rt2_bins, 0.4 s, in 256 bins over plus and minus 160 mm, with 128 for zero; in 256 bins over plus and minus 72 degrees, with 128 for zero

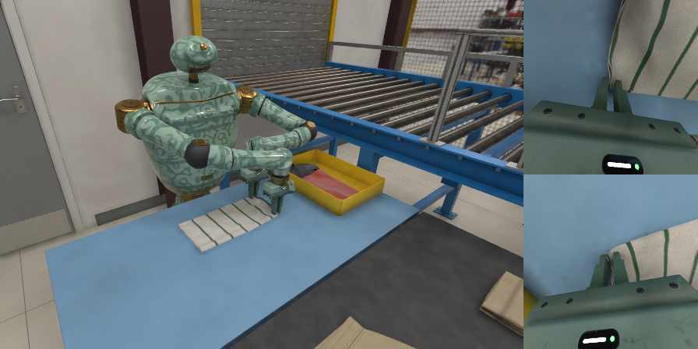R 476 115 14, 1 -8 -100, -2 -100 8, 11. L 333 113 14, 1 -6 -100, -1 -100 6, 11. Base. Camera 1167 -523 655, -69 56 -46, 62 78 3

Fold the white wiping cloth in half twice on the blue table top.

0 128 132 128 126 129 128 245 128 132 128 126 128 128 247 128 128 128
